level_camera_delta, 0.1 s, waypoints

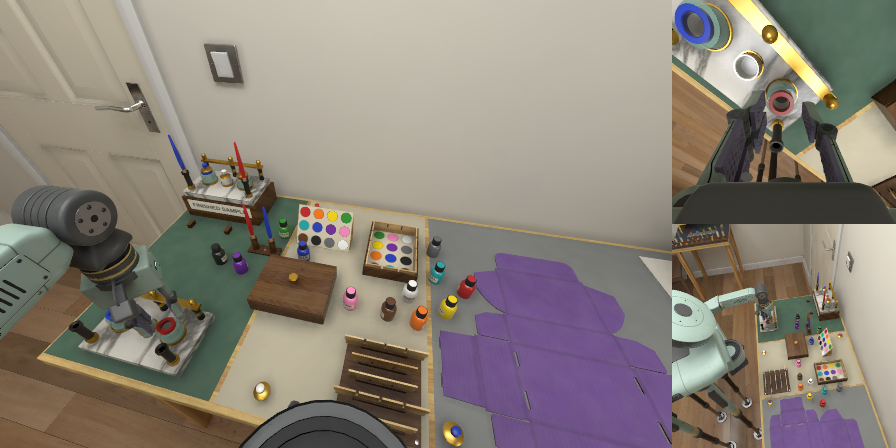R -323 457 247, 0 100 1, 85 0 52, 40. Base. Camera 546, 0 68 73, 100 0 0

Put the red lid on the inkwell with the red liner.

R520460520499499500490 B500500500
